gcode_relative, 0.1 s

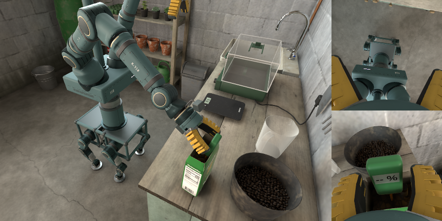R 797 -373 205, 87 -12 -47, -14 -99 0, 59. L 505 9 448, 0 0 -100, 0 -100 0, 87. Camera 835 -781 635, -33 70 -64, 89 45 3

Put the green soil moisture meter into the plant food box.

T1 G91 G1 X-11.5 Y0.8 Z5.3 A0.0 B0.0 C0.0 S57.4
